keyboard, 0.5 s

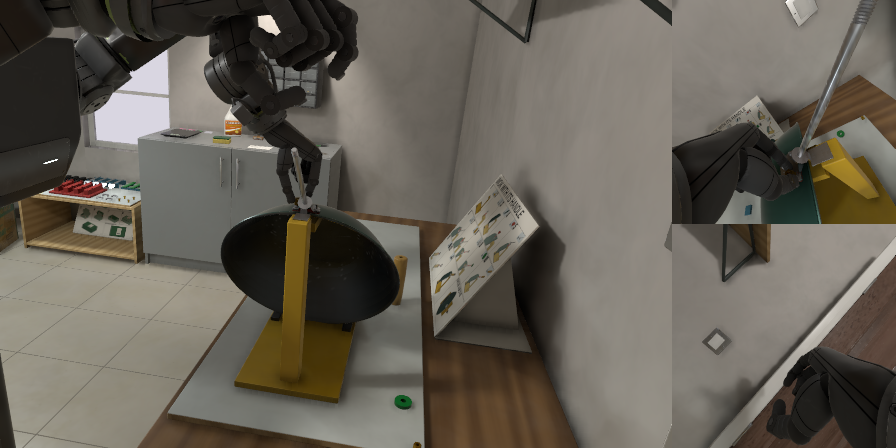R -7 30 354, 63 77 -10, 76 -64 -12, 10, tips 14 23 90, 14 56 92, 5 36 62, -9 34 55, -18 33 50. L -41 220 744, -1 100 1, -98 0 -18, 0, tips 13 -29 105, 14 -48 106, 5 -37 58, -8 -34 52, -18 -33 46. Base. Camera 538, 3 33 94, 100 -8 0

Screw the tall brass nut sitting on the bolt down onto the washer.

R> w1 L> d1 r1 w1 e20 x1
